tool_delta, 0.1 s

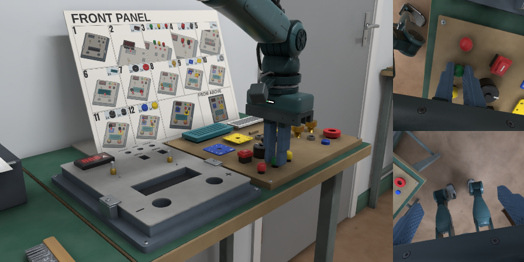R 527 -1 836, 0 100 0, 99 0 15, 110. L 141 249 631, 0 100 0, -67 0 74, 14. Base. Camera 269, 0 30 95, 100 1 0

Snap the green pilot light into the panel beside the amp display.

L503503484500500500486 B500500500
